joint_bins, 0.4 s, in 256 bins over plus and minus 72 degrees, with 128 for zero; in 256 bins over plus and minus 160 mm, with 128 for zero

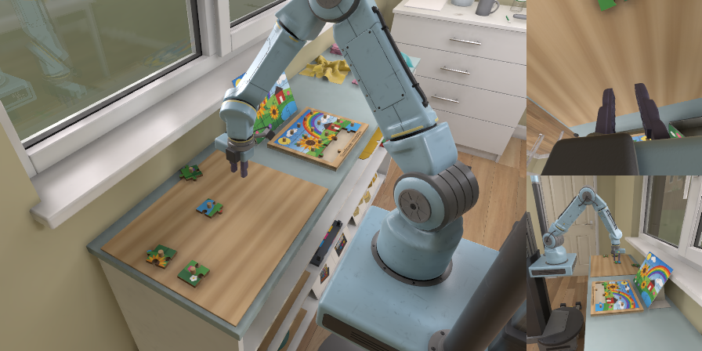R joints 24 40 27 116 -43 37 -66, 517 -35 881, 0 0 -100, 99 -13 0, 25. Torso joints 530. Base. Camera 72 604 1504, 40 -67 -63, -86 -51 0

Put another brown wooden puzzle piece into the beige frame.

110 134 129 117 125 135 131 88 128 128 128 128
